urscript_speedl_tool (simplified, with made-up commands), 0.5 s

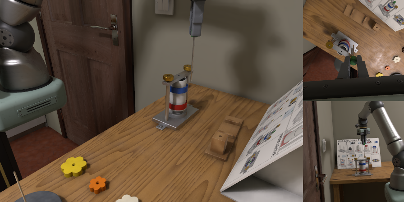R 102 84 528, 0 100 -1, 5 -1 -100, 14. Camera 349, 0 46 89, 100 0 0

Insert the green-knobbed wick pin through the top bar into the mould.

speedl(in_tool([-0.043, -0.092, -0.035, 0.00, 0.00, 0.00]), a=5)
rq_move(238)
